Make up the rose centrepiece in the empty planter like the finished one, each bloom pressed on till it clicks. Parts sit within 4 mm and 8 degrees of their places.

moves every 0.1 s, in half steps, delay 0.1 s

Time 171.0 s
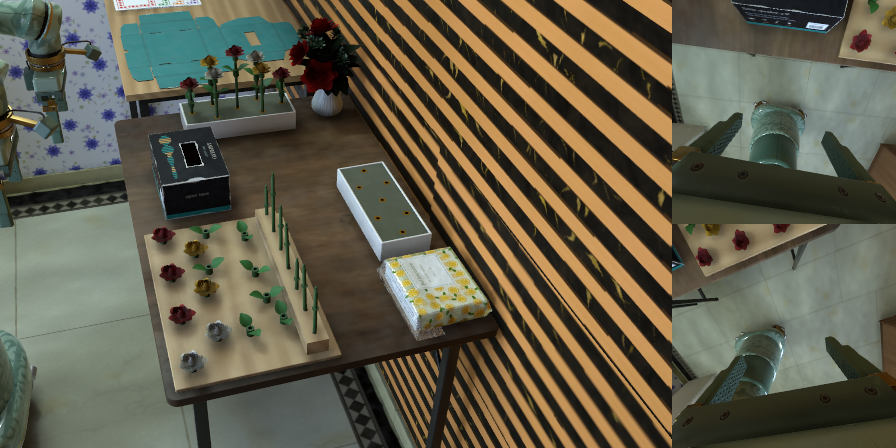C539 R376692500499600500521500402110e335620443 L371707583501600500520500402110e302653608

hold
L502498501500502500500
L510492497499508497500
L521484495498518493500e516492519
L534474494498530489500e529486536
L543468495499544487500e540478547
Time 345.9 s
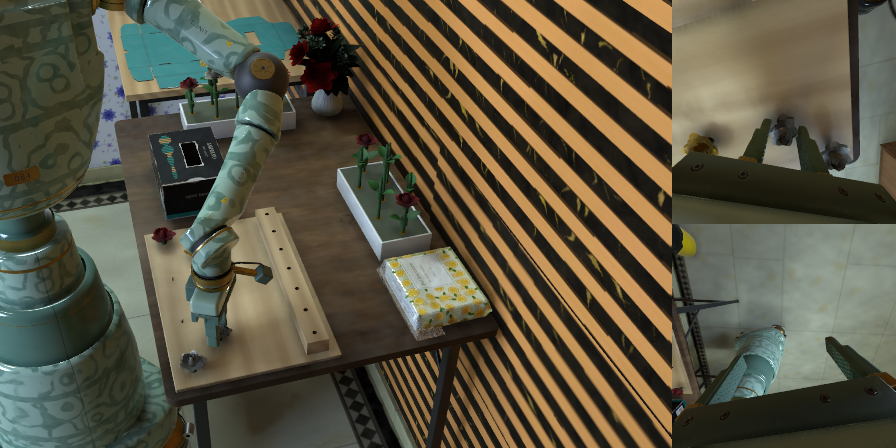C539 R341692438500600500417500444110e270643445 L456754490500600500484500401036e473659548

L500500500500500500490
L500498500500500500490
L500498500500500500490
L500500500500500500490
L498500499498500499490
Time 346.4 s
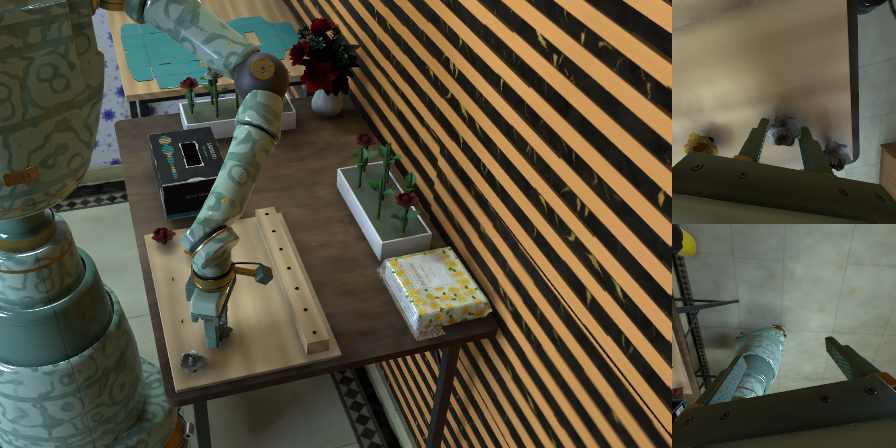C539 R341692438500600500417500444110e269643445 L456754489500600500484500401043e473659547

L498500499498500499490
L500498500500500500490
L500498500500500500490
L500496500
L500480500e506482500
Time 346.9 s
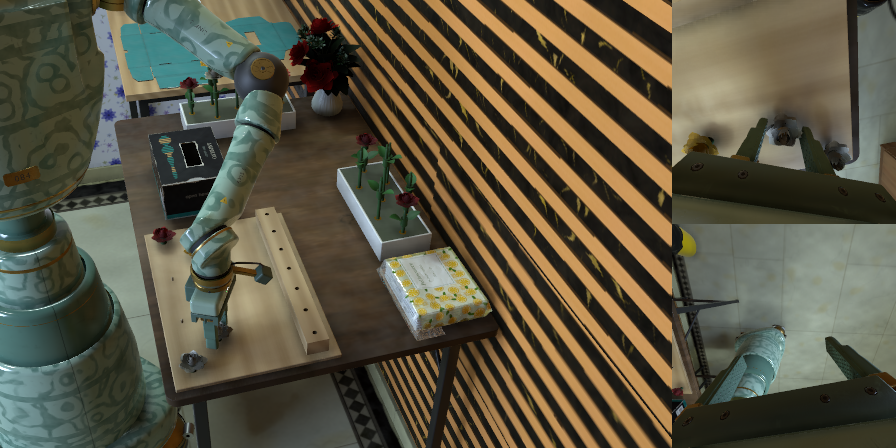C539 R341692437500600500417500444110e269643445 L456754489500600500484500401046e473659548

L503462503
L522450521
L545448545
L561448559
L566450563
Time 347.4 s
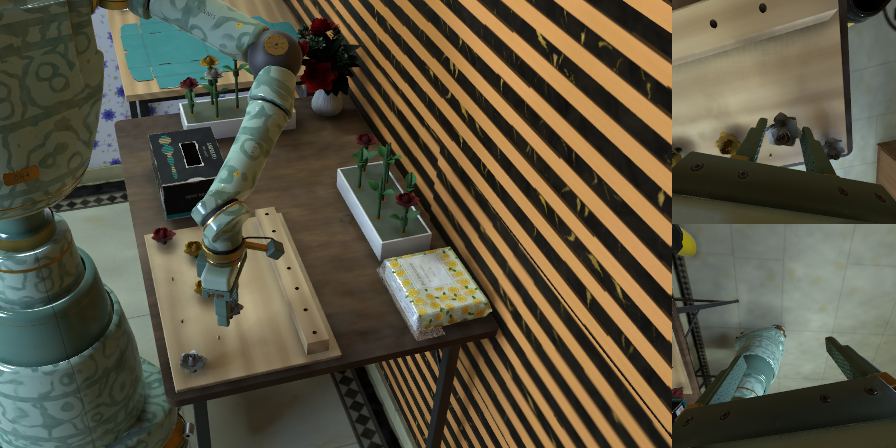C539 R341692437500600500417500444110e269642445 L463743495501600499484499401046e479652554

L568452564
L570454564
L569456566501498503500
L571456567
L571458567
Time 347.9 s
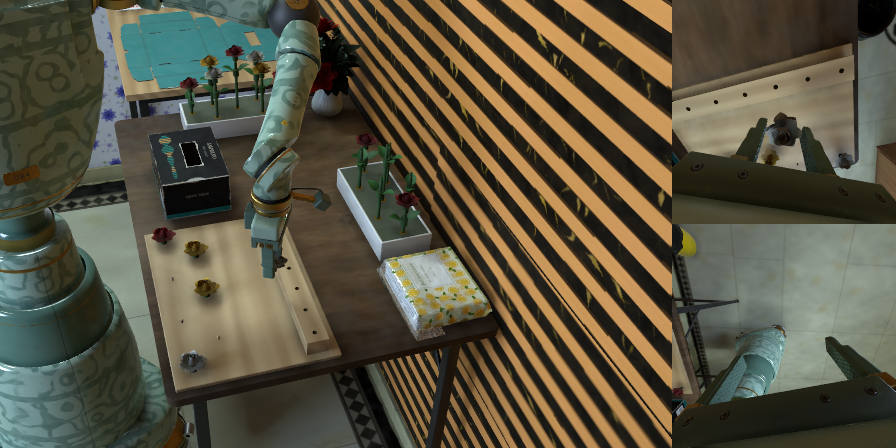C539 R341692438500600500417500444110e269642445 L481730513500600499484499401046e485642575

L572460565
L572462565
L571462567
L571462567
L571464567
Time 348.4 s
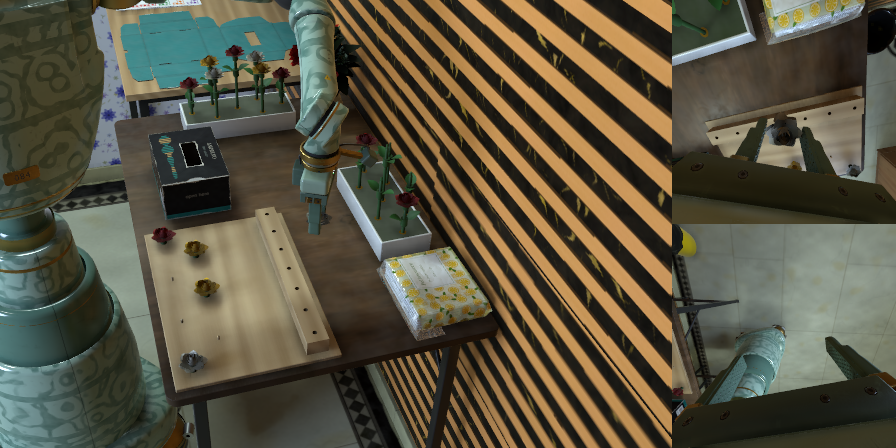C539 R341692438500600500417500444110e269642445 L501720531499600500484500401046e485635594

L573466568
L573466568
L573468568
L575470568499498497500
L575472568
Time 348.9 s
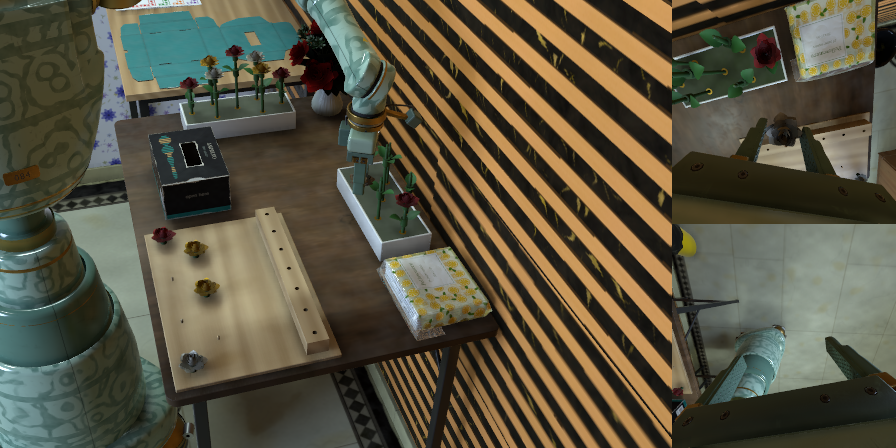C539 R341692438500600500417500444110e269642445 L520711550499600500484500401046e482632605

L576476571
L576482571
L573486568
L558492556
L543498539
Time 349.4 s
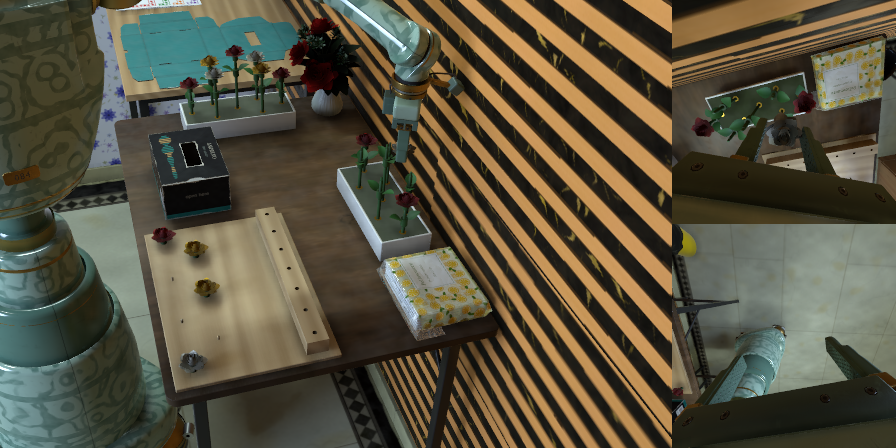C539 R341692438500600500417500444110e269642445 L538706567499600499485499401046e481631607

L524500522
hold
hold
hold
L500524500
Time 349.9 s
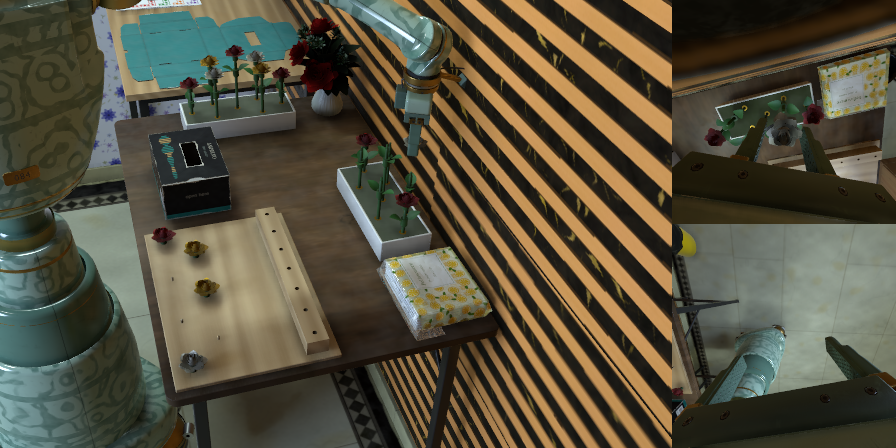C539 R341692438500600500417500444110e269642445 L544706572500600499485499401046e482632605

L500548500
L500556500
L499548502
L499534502
L500520500
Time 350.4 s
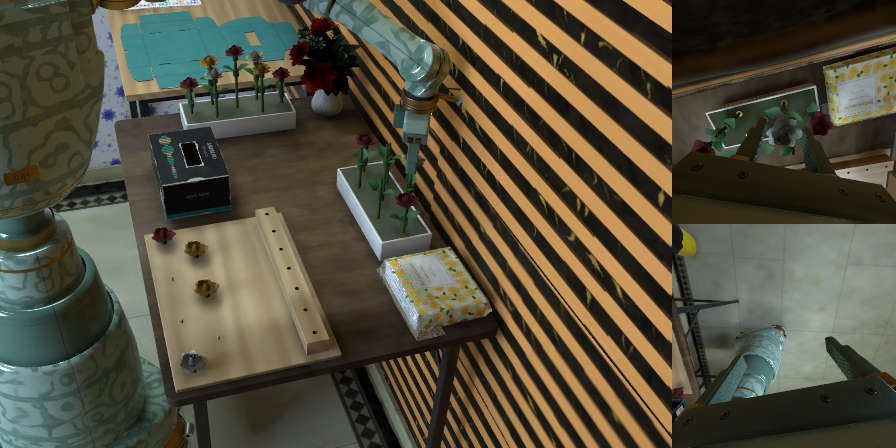C539 R341692438500600500417500444110e269642445 L544716572500600500485500401046e483635601

L500508500
hold
hold
hold
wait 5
L500502500
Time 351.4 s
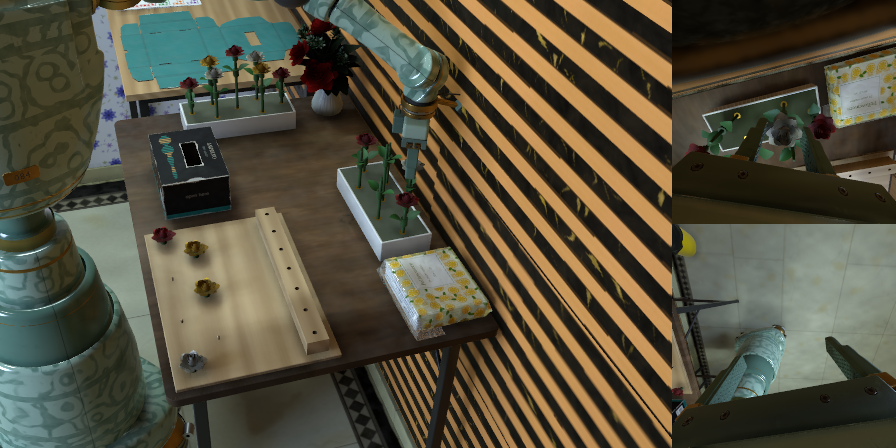C539 R341692438500600500417500444110e269642445 L544719572500600499485499401046e483637600

L500508500
L498514499
L500516500
L500518500
L500520500
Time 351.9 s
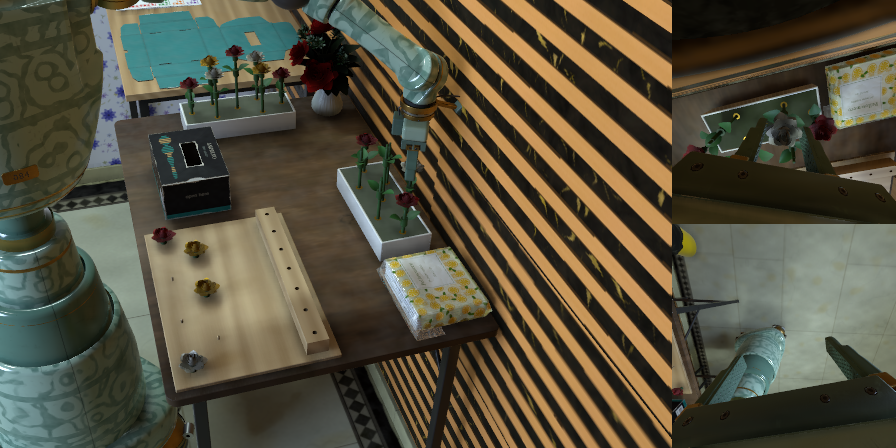C539 R341692438500600500417500444110e269642445 L544720572500600499485499401046e483637599

hold
hold
L499510502
L499506502
L500504500
L498504499500500500512
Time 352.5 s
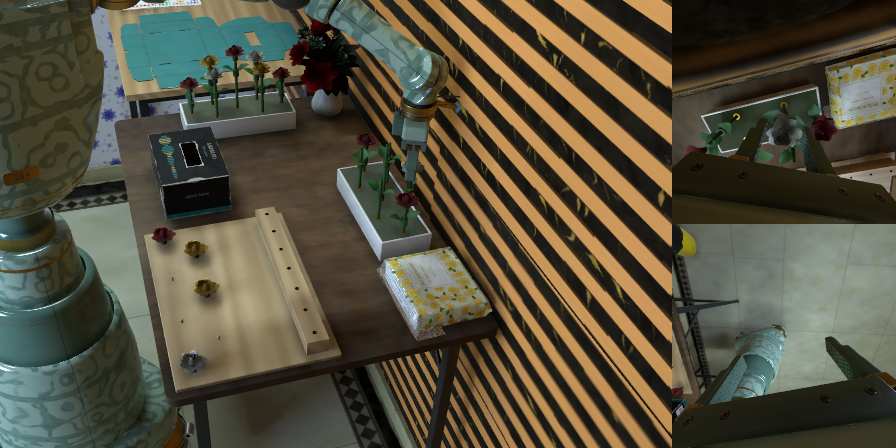C539 R341692438500600500417500444110e270643445 L544720572500600499485499401046e483637600

hold
hold
hold
hold
hold
L500488500
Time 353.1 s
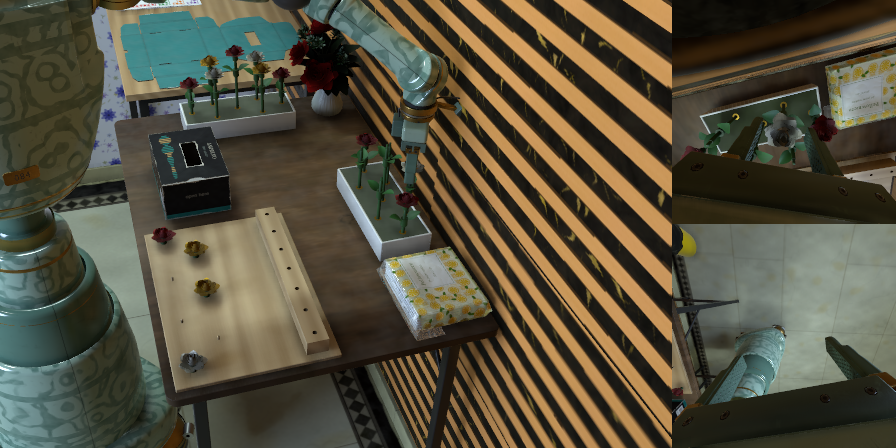C539 R341692438500600500417500444110e269642445 L544721572500600499485499401058e483637600

L500474500
L500460500
L496454499
L475460486499508502500
L450470473499516502500
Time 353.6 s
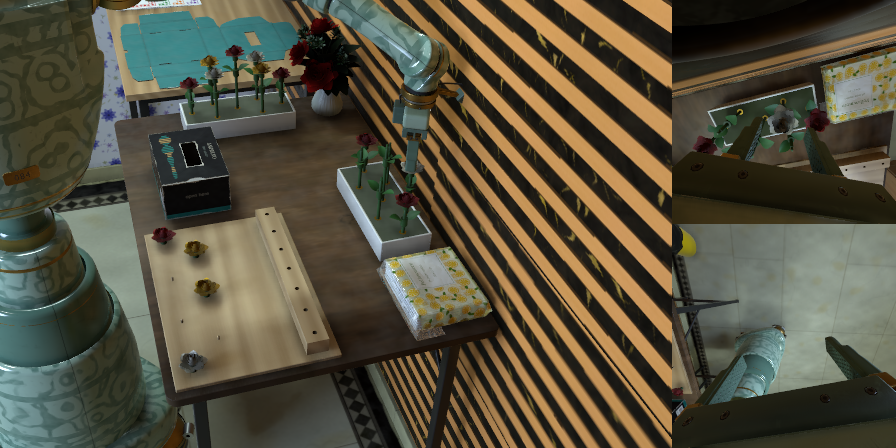C539 R341692438500600500417500444110e269642445 L544712572500600499485499401058e483634603

L427488460500524500500
L413504453502528501500
L408518449501528503500
L407526446499528502500
L408530449499530502500
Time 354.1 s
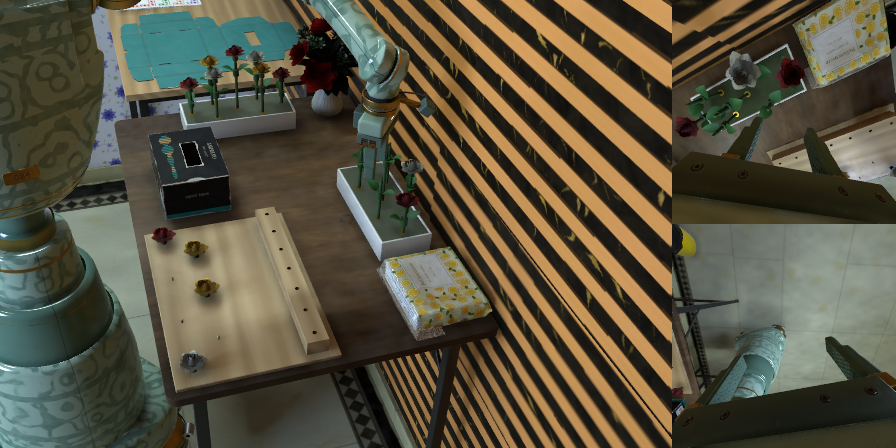C539 R341692438500600500417500444110e269642445 L523712560500600500462500407058e480631611

L407532451499530502500
L410532449499528502500
L412534450499528502500
L412536450499530502500e512512468
L411536452500530500500
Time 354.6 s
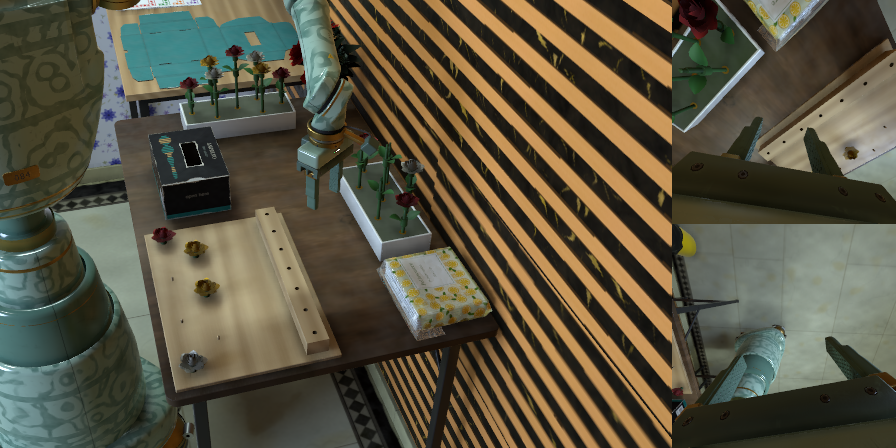C539 R341692438500600500417500444110e270642445 L499721546500600500439500421058e480633609

L412536450500528500500
L411538452499528502500
L414538451499528502500
L414538451500528500500
L413538453500528500500
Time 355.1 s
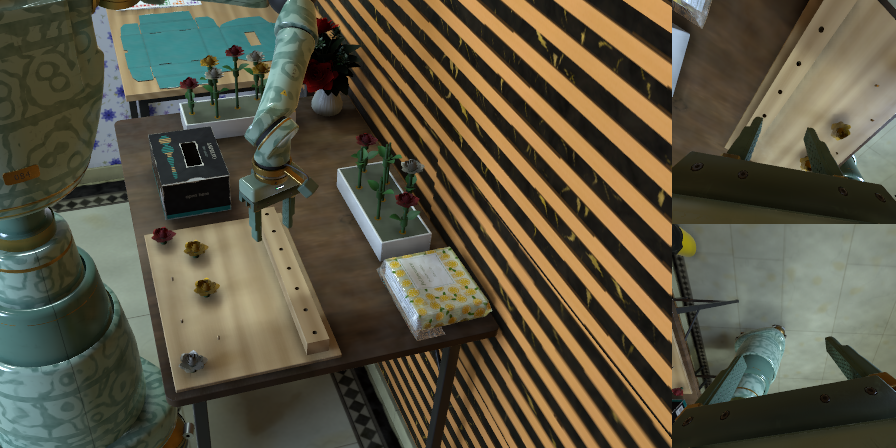C539 R341692438500600500417500444110e269642445 L476731532500600500420500440058e484640597

L413538453499530502500
L415540453499530502500e496538424
L419538455500528500500
L434530460498522499500
L450522473500516500500
